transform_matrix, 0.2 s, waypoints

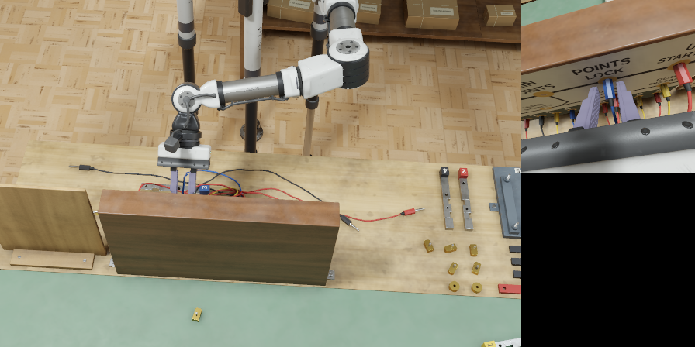R 376 -676 236, 43 -56 -71, -78 -62 1, 26. Base. Camera 1041 -1205 1596, -36 43 -83, 74 67 3
matrix: 0.447 -0.782 0.435 0.376 -0.546 -0.623 -0.560 -0.676 0.709 0.013 -0.705 0.236; gripper: 0.026
base: 0.000 0.000 0.000

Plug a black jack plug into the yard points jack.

matrix: 0.446 -0.782 0.435 0.372 -0.546 -0.623 -0.560 -0.671 0.709 0.013 -0.705 0.242
